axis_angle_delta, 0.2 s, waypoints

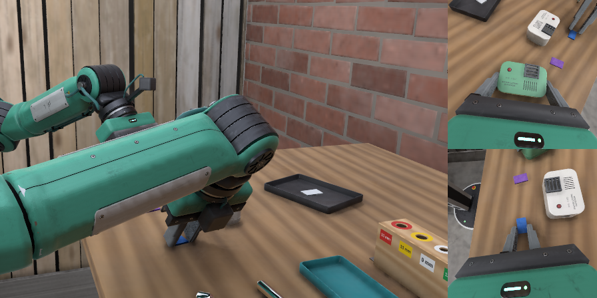R 641 -266 866, -17 56 -81, 96 29 0, 21. L 644 -21 872, 40 -55 -74, -81 -58 -1, 96. Camera 491 -905 1171, 30 92 -26, 95 -30 4

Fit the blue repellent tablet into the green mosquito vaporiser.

right position: 0.0 -0.1 0.8; rotation: -0.97 -0.22 0.04 0.1; gripper: 0.0
left position: 0.0 0.0 0.0; gripper: 8.6
